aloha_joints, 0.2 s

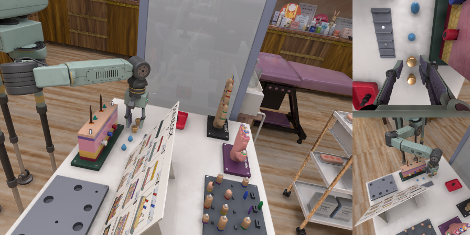R joints 57 108 -85 104 -72 90 133, 709 -24 50, 0 0 -100, -100 -9 0, 40. Torso joints 553. Camera 986 -801 622, -12 84 -53, 96 23 14
[0.994, 1.884, -1.492, 1.814, -1.249, 1.569, 2.314, 0.34, 0.553]

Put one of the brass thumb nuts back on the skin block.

[0.994, 1.873, -1.506, 1.823, -1.262, 1.557, 2.318, 0.34, 0.553]
